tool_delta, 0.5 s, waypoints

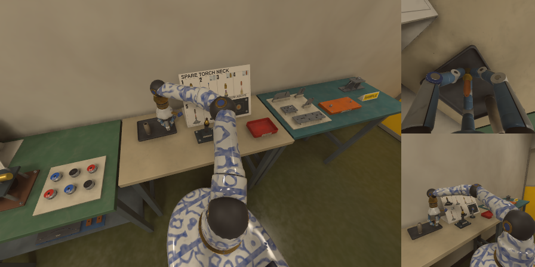R -188 644 605, 1 100 0, -74 1 -67, 12, tips 0 -15 146, 12 6 146, -12 7 146. Base. Camera 678, 0 76 65, 100 0 0

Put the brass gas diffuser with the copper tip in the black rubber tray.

R500501511500500500488t500511495i486491492m514492492 B500500500
